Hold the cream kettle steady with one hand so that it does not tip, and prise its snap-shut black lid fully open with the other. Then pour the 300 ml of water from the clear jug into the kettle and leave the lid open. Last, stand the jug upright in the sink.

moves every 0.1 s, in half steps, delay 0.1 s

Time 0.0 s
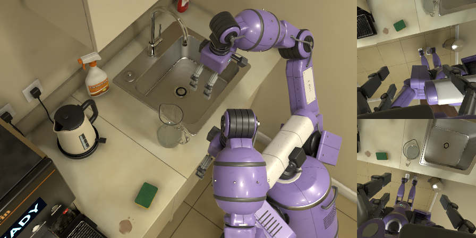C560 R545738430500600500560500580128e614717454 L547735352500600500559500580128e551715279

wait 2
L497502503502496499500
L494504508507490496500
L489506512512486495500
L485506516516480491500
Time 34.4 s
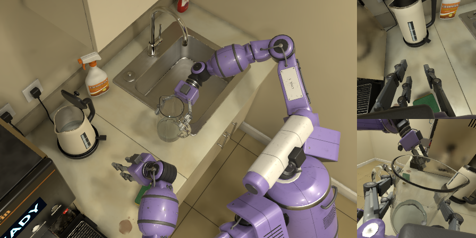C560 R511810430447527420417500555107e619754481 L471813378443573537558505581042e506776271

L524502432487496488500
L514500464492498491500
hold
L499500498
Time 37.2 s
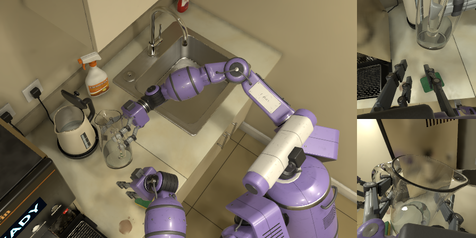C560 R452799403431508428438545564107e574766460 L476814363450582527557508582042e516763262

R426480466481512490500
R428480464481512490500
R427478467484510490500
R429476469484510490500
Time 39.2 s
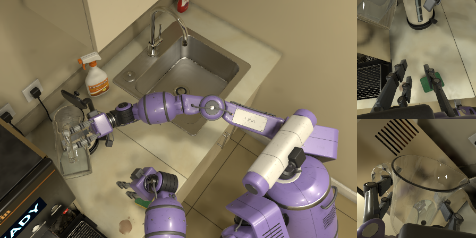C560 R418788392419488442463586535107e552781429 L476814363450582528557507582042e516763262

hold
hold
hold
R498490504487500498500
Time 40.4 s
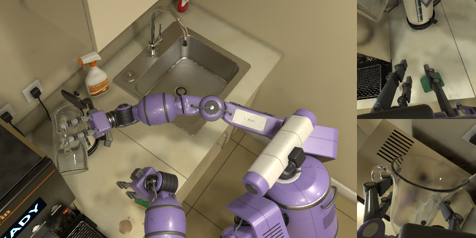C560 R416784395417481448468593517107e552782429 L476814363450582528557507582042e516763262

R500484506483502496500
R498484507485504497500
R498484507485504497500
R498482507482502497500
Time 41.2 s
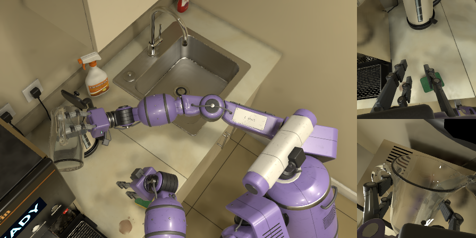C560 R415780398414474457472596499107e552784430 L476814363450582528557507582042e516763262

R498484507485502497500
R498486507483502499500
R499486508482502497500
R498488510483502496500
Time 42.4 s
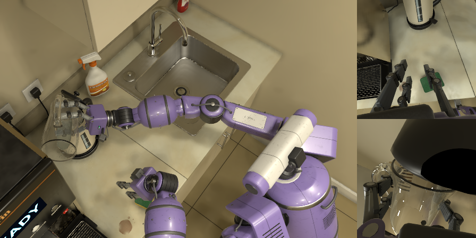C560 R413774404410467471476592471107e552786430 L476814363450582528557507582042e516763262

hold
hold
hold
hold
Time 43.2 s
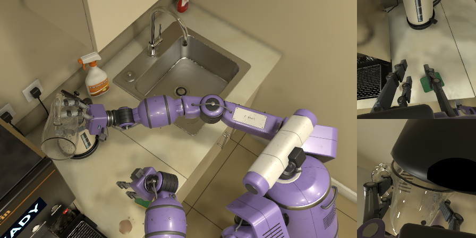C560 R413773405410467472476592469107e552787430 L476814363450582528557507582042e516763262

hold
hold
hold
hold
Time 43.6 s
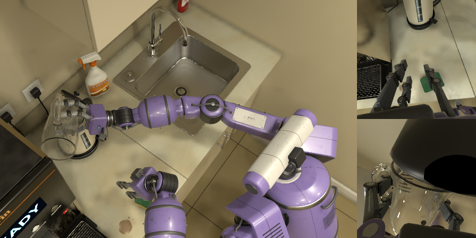C560 R412773405410467472476592469107e552787430 L476814363450582528557507582042e516763262

hold
hold
hold
hold
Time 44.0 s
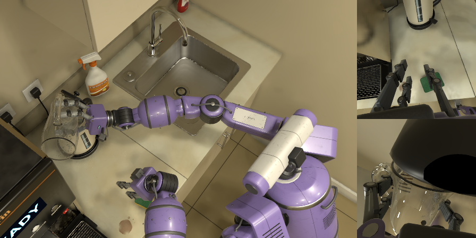C560 R412773405410467472476592469107e552787430 L476814363450582528557507582042e516763262

hold
hold
hold
hold
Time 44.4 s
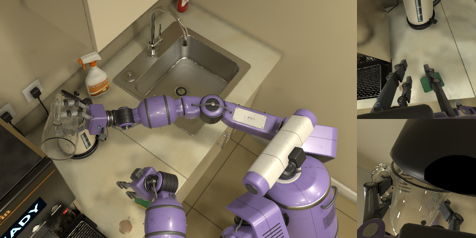C560 R412774405410467472476592469107e552787430 L476814363450582528557507582042e516763262

hold
hold
hold
hold
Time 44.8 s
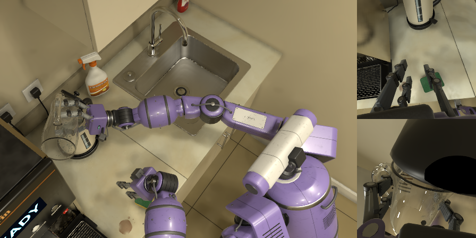C560 R412773405410467472476592469107e552787430 L476814363450582528557507582042e516763262

hold
hold
hold
hold
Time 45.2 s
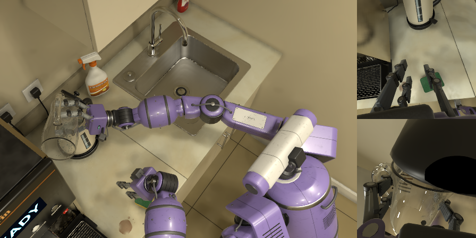C560 R412773405410467472476592469107e552787430 L476814363450582528557507582042e516763262

hold
hold
hold
R504504489510498502500
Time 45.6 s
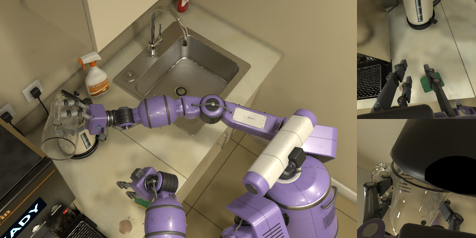C560 R412773405410467472476592469107e552787430 L476814363450582528557507582042e516763262

R506512479524494503500
R509520471536492506500
R513526468545492507500
R514532467549492508500
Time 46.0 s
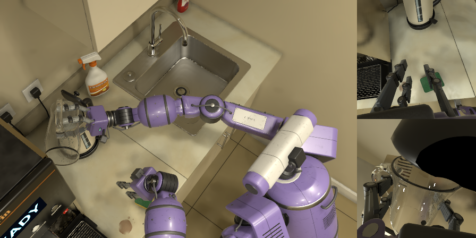C560 R414777401412470462474595485107e552785429 L476814363450582528557507582042e516763262

R515532471549492508500
R515530474547490510500
R520526480545490509500
R542526491540486510500
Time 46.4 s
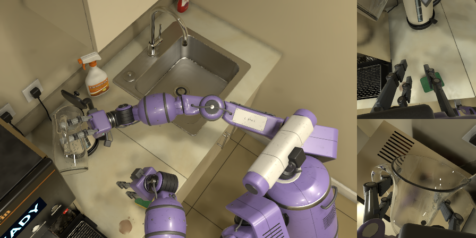C560 R417785394417482447466592521107e551782429 L476814363450582528557507582042e516763262

R570522509534478513500e531462561
R596518529524472513500e539460574 L503498500498500501500
R609516542518470511500e546466579
R613516546515468511500e552474574
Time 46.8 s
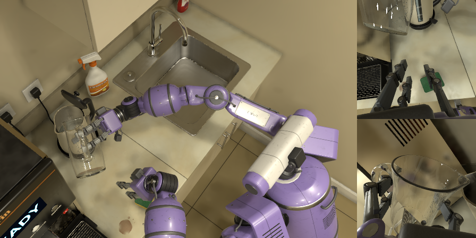C560 R431791396428492431453579540107e557775440 L476814363450582527557508582042e516763262

R613518546516468510500e550478565
R611520547516472510500
R606516554516478510500
R601516566516486510500
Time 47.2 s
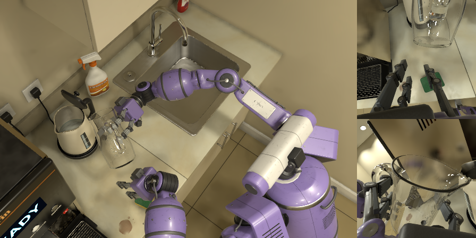C560 R455796406446497416438568538107e568770455 L476814363450582527557508582042e516763262

R593518576516496510500
R582520585518506511500
R576520593519514510500e586472555
R572520597519518510500e591472549
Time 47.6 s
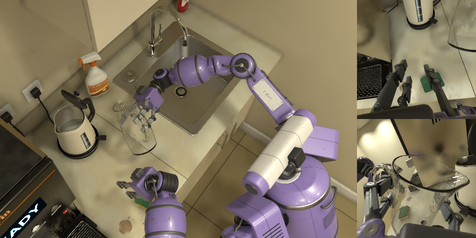C560 R475801422448506415431556546107e585765469 L476814363450582527557508582042e516763262

R570520598518520511500e593482545
R569522596518518511500
R569522596519518510500
R570520595519516510500
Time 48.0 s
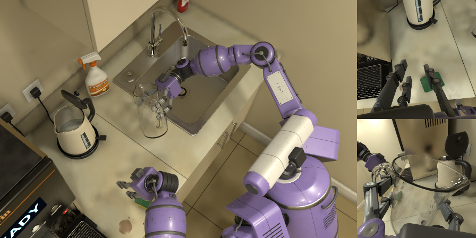C560 R490807444435513425434541563107e605761479 L476814363450582527557508582042e516763262

R573520595519510510500
R573520593519506510500e563504515
R572522594521502509500e550502510
R573522593521500509500
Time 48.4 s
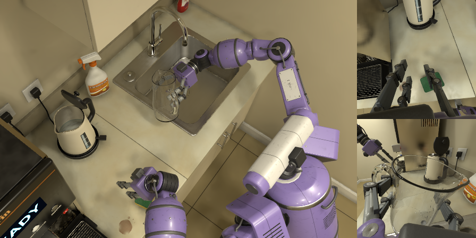C560 R506812465427518434438524575107e622761484 L476814363450582527557508582042e516763262

R572522591519498507500
R570532585519498507500
R560542577518498506500
R539560559513498502500e494528505
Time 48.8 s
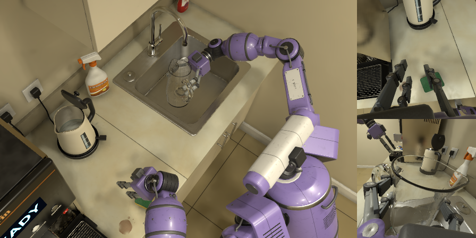C560 R522818485427524436436507576107e632764486 L476814363450582527557508582042e516763262

R517572535507498502500e475536505
R500580516e469542503
R495580507
R494580502
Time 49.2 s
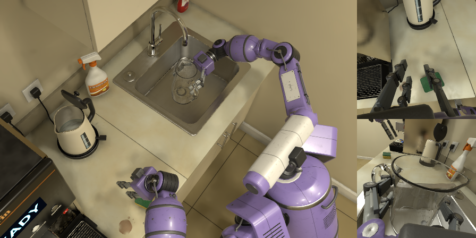C560 R527833494427526437435500576107e628773487 L476814363450582527557508582042e516763262

R493574504
R493576504
R493574504
R494562502
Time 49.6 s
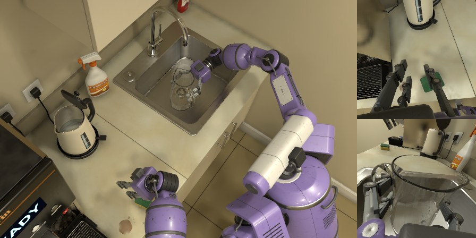C560 R526851495427526437435501576107e621785487 L476814363449582527557508582042e516763262

R497544503
R498522501
hold
hold
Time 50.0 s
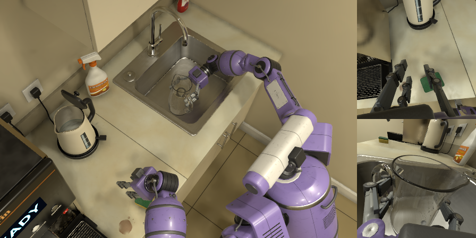C560 R525862496427526437435501576107e616794486 L476814363450582527557508582042e516763262

hold
R503502500502500499500
R503508500
R502516499
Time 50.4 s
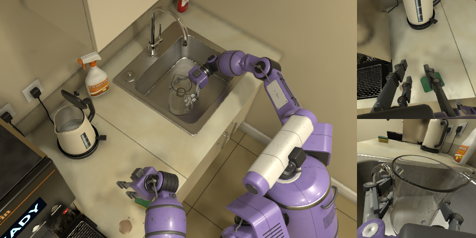C560 R525863496427527437435501576107e616794486 L476814363450582527557508582042e516763262

R499518498
R500518500
R501512502
hold
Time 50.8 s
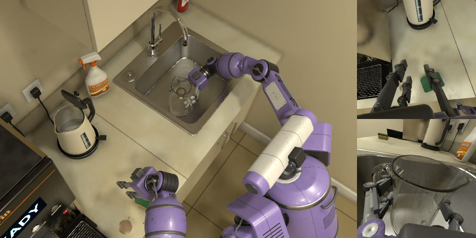C560 R525867496427527437435501576107e615798486 L476814363450582527557508582042e516763262

hold
R502504499
hold
R502506499502500499521
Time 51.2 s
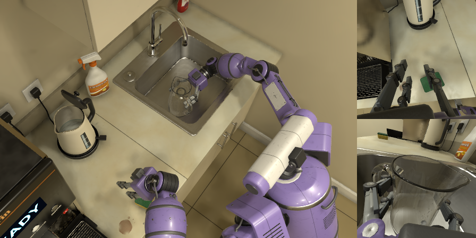C560 R525867496427527437435500576107e615798486 L476814363449582527557508582042e516763262

R502504499
R503502500
R511498507505500496500
R520492517508500494500
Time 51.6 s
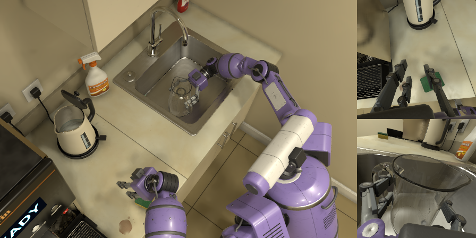C560 R525868496427528437435500576119e615798486 L476814363450582527557508582042e516763262

R530486527509500489500e510462505
R538482533511500485500e514456507
R541478536510500487500
R544476539509500489500
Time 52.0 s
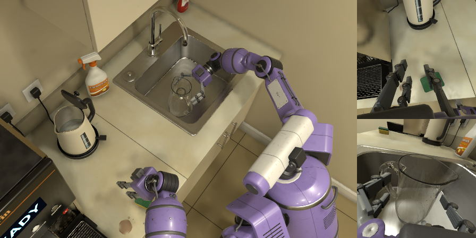C560 R531865501429537440435500576128e618791487 L476814363449582527557508582042e516763262

R544466536505500490500
R540452534502500490500
R532434528495502491500
R527420522489506493500
